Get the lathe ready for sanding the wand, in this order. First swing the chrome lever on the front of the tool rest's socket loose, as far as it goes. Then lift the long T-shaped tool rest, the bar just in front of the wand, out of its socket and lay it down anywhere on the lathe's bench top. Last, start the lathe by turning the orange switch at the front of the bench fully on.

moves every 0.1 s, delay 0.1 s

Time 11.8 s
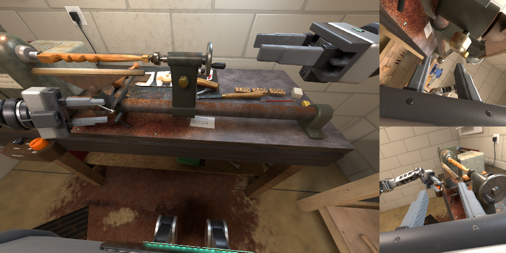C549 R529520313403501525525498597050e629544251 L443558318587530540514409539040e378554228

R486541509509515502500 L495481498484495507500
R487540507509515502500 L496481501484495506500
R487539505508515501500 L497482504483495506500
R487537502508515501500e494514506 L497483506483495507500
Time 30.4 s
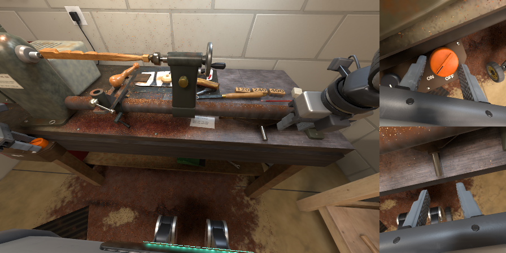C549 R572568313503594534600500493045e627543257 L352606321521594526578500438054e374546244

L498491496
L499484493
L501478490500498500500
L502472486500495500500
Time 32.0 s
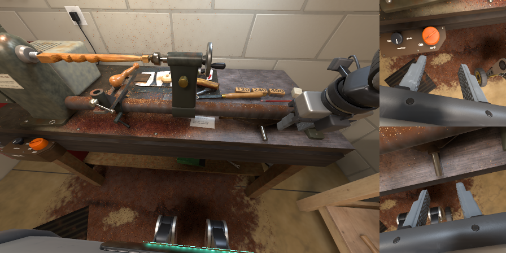C549 R572568313503594534600500493045e627544257 L355578306514594532591500459054e377554229

hold
hold
hold
hold
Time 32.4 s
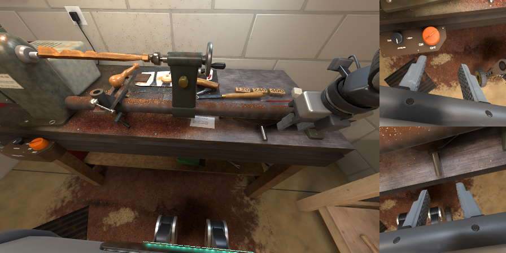C549 R572568313503594534600500493045e627543257 L355578306513594532592500460054e377554229

hold
hold
hold
hold
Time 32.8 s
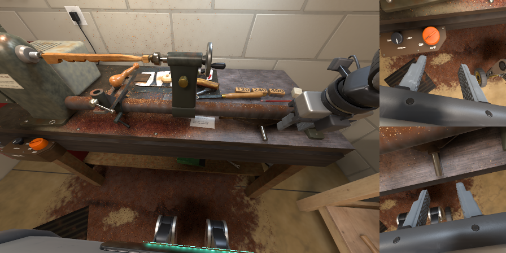C549 R572568313503594534600500493045e627543257 L355578306513594532592500460054e377554229

hold
hold
hold
hold
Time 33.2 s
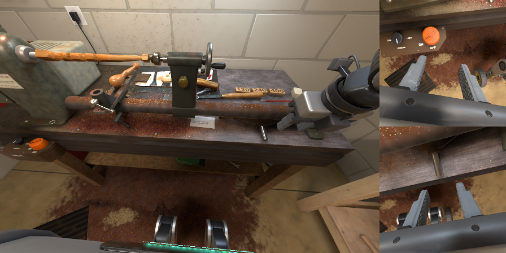C549 R572568313503594534600500493045e627543257 L355578306513594532592500460054e377554229

hold
hold
hold
hold
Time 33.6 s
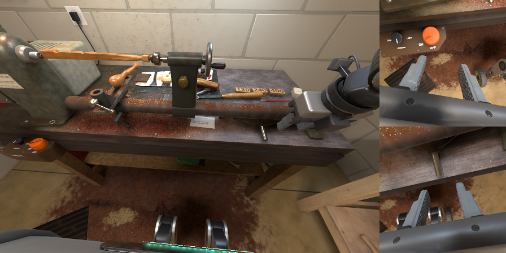C549 R572568313503594534600500493045e627543257 L355578306513594532592500460054e377554229

hold
hold
hold
hold
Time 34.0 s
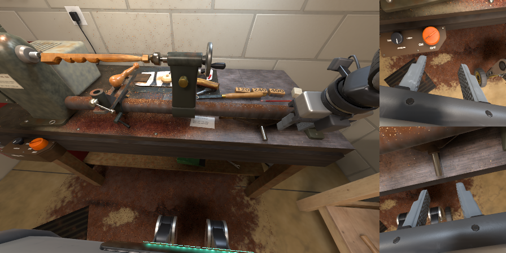C549 R572568313503594534600500493045e627543257 L355578306513594532592500460054e377554229

done
